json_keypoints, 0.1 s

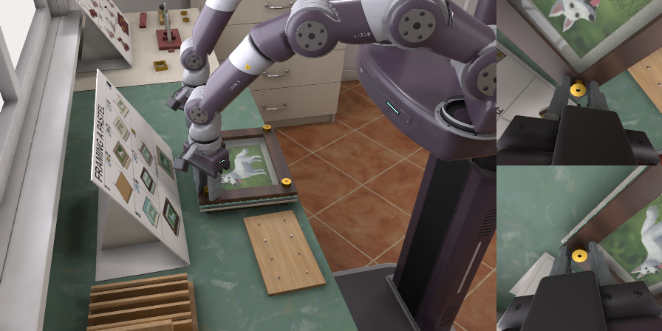R 516 -241 70, 0 0 -100, -81 59 0, 31. L 527 -7 69, 0 0 -100, -60 80 0, 31. Base. Camera 620 822 792, -17 -77 -62, -98 21 1
{"right": {"points": [515.9, -240.6, 190.2, 536.5, -256.0, 70.2, 495.5, -226.0, 70.1]}, "left": {"points": [527.1, -7.0, 188.8, 512.1, 12.8, 68.7, 542.4, -27.7, 68.9]}, "base": [0.0, 0.0, 0.000]}

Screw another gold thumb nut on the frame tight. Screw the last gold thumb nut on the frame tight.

{"right": {"points": [515.5, -240.3, 189.9, 540.7, -244.0, 70.0, 490.9, -237.4, 69.9]}, "left": {"points": [526.1, -6.3, 189.0, 503.8, 3.1, 68.8, 549.5, -18.5, 69.2]}, "base": [0.0, -0.1, 0.000]}
